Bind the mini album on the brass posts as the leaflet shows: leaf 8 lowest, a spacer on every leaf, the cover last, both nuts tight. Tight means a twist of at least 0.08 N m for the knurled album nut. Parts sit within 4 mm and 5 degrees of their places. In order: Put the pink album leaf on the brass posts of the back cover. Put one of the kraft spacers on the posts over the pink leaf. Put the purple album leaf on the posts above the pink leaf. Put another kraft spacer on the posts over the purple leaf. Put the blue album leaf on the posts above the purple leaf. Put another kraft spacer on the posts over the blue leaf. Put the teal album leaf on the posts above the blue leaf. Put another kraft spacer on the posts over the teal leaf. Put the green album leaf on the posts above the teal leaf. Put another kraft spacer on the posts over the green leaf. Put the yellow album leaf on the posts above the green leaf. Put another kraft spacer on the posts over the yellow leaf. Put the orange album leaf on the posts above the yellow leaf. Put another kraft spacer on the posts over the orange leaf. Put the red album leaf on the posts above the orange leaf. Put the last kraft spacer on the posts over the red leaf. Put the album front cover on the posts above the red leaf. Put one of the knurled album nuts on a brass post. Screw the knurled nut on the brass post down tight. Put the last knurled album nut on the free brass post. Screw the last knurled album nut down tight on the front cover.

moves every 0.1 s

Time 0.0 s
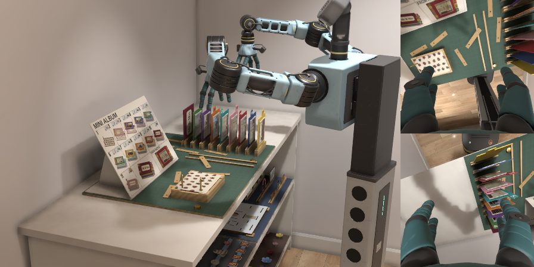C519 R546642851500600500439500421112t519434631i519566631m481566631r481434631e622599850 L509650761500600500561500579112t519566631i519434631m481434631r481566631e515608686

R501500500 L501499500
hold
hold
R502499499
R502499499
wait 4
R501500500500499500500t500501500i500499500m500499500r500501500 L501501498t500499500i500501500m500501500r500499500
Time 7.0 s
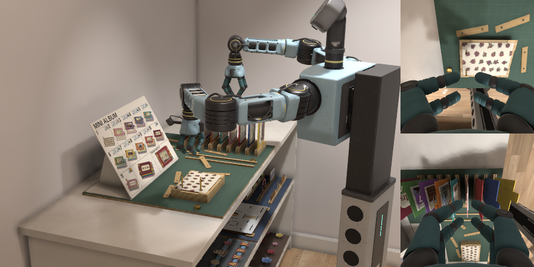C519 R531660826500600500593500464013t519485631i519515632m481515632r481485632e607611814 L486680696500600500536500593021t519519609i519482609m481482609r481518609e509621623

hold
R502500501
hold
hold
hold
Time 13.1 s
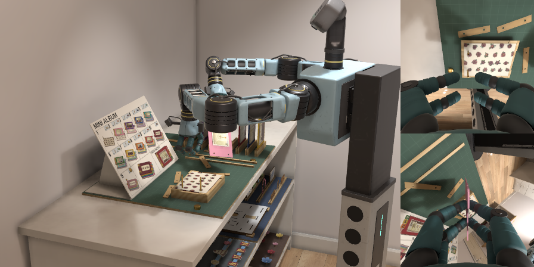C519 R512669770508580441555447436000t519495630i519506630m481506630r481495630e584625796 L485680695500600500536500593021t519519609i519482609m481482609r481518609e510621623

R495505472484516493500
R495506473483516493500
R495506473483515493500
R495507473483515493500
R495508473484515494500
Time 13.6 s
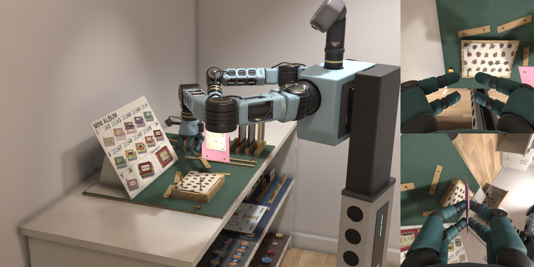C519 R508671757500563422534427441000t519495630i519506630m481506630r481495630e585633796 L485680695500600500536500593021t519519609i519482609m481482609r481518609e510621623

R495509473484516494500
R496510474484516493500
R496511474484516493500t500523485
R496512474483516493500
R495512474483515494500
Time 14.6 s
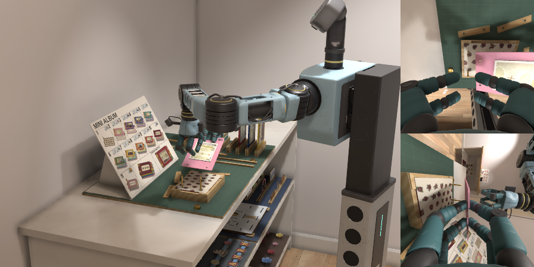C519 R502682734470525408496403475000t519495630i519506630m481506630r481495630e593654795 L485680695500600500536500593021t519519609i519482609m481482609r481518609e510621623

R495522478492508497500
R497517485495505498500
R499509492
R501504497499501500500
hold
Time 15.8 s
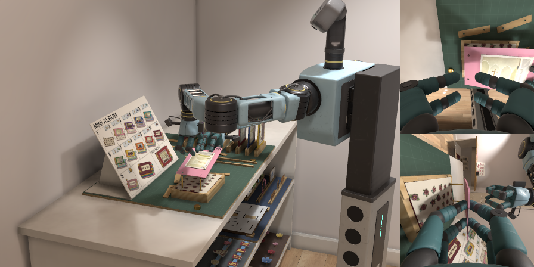C519 R500688729464519409493402482000t519495630i519506630m481506630r481495630e594660790 L485680695500600500536500593021t519519609i519482609m481482609r481518609e509621623

R500505499499500502500
R500505499
R500504500
R502503500
hold
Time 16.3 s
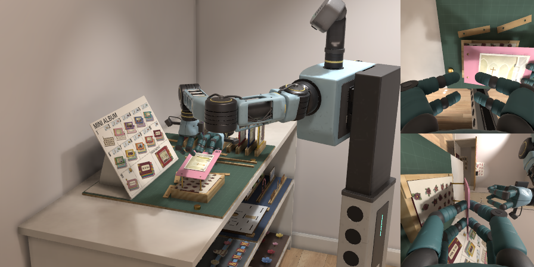C519 R499690729464518408495402483000t519495630i519506630m481506630r481495630e593661788 L485680695500600500536500593021t519519609i519482609m481482609r481518609e509621623

R503501501
R501500502
R502500501501500499500
R502500500t500522486i500464471m500464471
R502500499
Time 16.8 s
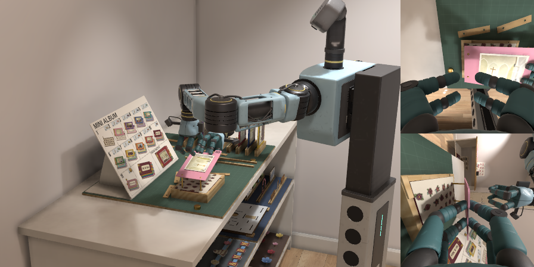C519 R499691729464519409494402482000t519495630i519506630m481506630r481495630e593661788 L485680695500600500536500593021t519519609i519482609m481482609r481518609e510621623

R501500499501500500500
R500500499
R499500499501500500500
R501500499
R504500499501500500500
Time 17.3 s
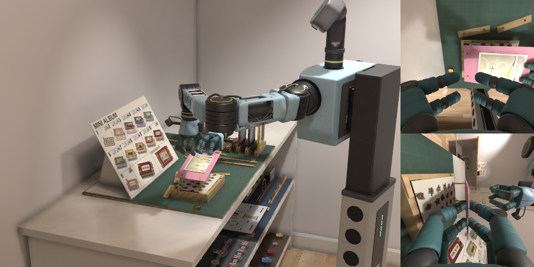C519 R499691729464520409493402481000t519495630i519506630m481506630r481495630e593661788 L485680695500600500536500593021t519519609i519482609m481482609r481518609e510621623

R503500499
R501500501
R501500501
R503500500501500500500
R503500500
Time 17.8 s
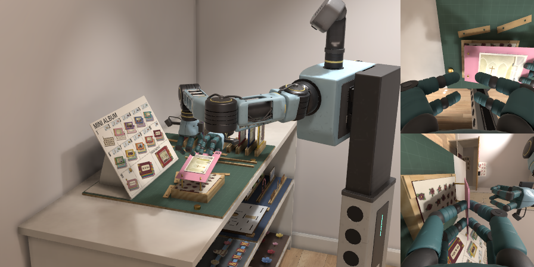C519 R499692729464521409493402480000t519495630i519506630m481506630r481495630e593661788 L485680695500600500536500593021t519519609i519482609m481482609r481518609e510621623

R501500501
R500501500501500500500
R500502499
R501505499
R502507499
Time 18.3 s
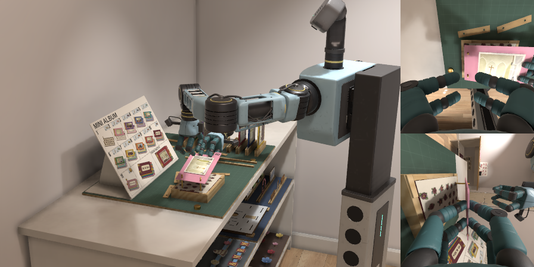C519 R499693729464522409493403479000t519495630i519506630m481506630r481495630e593661788 L485680695500600500536500593021t519519609i519482609m481482609r481518609e509621623

hold
hold
hold
hold
R501507500
R501514500
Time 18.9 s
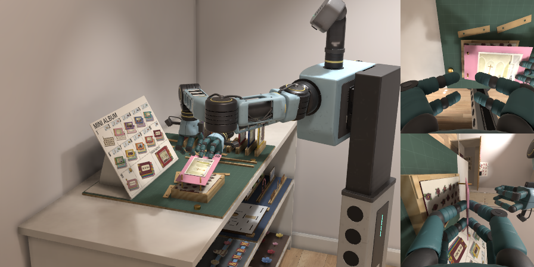C519 R499696729464522409493402479000t519495630i519506630m481506630r481495630e592662787 L485680695500600500536500593021t519519609i519482609m481482609r481518609e510621623

R502518499
R502517499501501499500t500517491i500471480m500471480r500527482
R502511499505500498500t500506497i500489494m500489494r500510495
R501507499509500497500t500499500i500501500m500501500r500499500
R501504499512500496500t500497500i500503500m500503500r500497500
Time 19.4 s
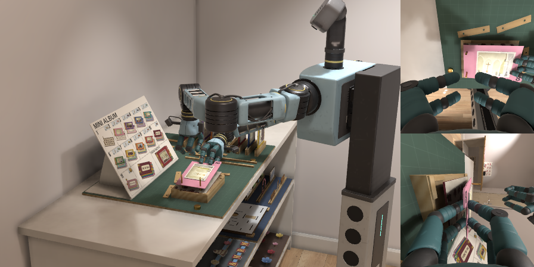C519 R499701729465528411491404473000t519492630i519507630m481507630r481492631e591662785 L485680696500600500536500593021t519519609i519482609m481482609r481518609e510621623

R502504501512500495500i500504500m500504500
R504504505509500497500t500499499r500499499
R506505511
R508505516
R509503520
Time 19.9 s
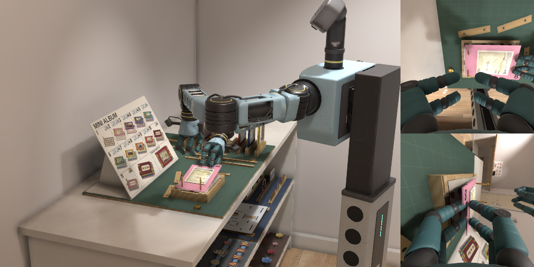C519 R501704733466538414488407464003t519491629i519510630m481510630r481490630e592659789 L485680695500600500536500593021t519519609i519482609m481482609r481518609e510621623

R510497523502500499500
R510490523504500498500t500499501i500501501m500501501r500499501
R508482518508500497500t500498501i500502501m500502501r500498501
R506477511510500496500t500497501r500498501
R504474506512500495500r500498500e498467519
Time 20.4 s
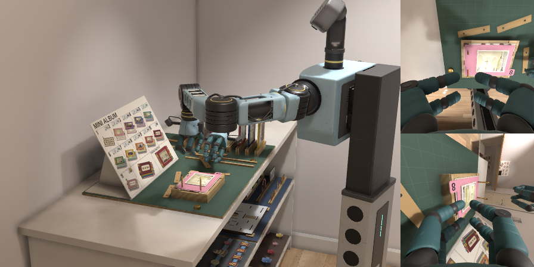C519 R504699740467547418484412456007t519489630i519512631m481512631r481489631e595655797 L485680695500600500536500593021t519519609i519482609m481482609r481518609e510621623

R503475504511500495500r500498500
R503482503508500497500
hold
R502496501
hold
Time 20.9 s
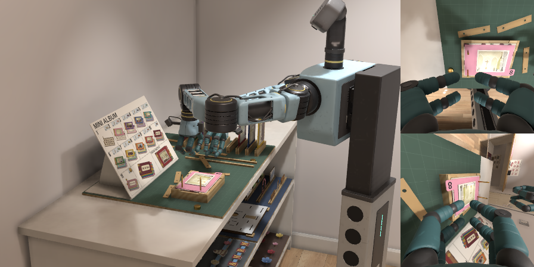C519 R504693741469555423481417448008t519488631i519512631m481512631r481487631e595646801 L485680695500600500536500593021t519519609i519482609m481482609r481518609e510621623

hold
hold
R504487504502497500500i500501500m500501500 L499504510500507500500
R508475509504495501500 L496510521500514500500
R516464515508490502500 L494514530500519500500
R525462519511486502500 L493515534500521501500
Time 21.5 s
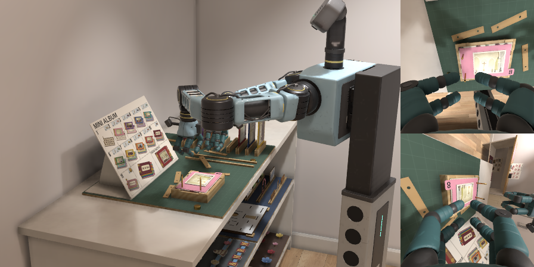C519 R506687744472558424484419444009t519488631i519513631m481513631r481487631e595641804 L484683701501600500548500588021t519519609i519482609m481482609r481518609e506621628

R531461521513482502500 L494515535500522501500
R535462523514481502500 L494516535500523501500
R538465529514480502500 L494516535501523501500
R540470536514481502500 L493516535501523501500
R541477545513482502500 L493516535501523501500
